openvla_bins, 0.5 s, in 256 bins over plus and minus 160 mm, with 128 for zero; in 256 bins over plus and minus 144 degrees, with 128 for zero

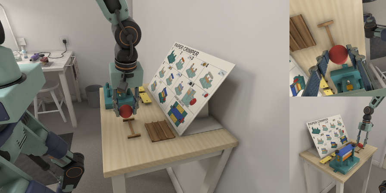R -70 49 559, -8 76 65, -96 11 -25, 50. Base. Camera 399, 2 -87 -49

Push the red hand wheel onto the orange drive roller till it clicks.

107 102 186 152 125 134 75 128 128 128
